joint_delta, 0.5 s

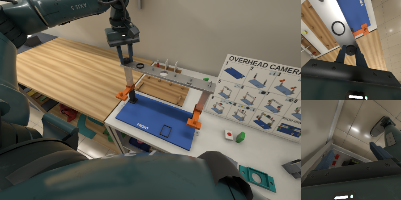R joints 18 39 -109 55 -158 15 -137, 137 -355 429, 0 -1 -100, -66 75 -1, 110. L joints 107 59 -98 95 -82 96 -95, 477 328 1054, 2 2 -100, -76 65 0, 29. Torso joints 402. Base. Head 26 49. Camera 100 34 1327, 60 29 -75, 44 -90 0

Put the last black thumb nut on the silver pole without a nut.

L500500501500500501493518
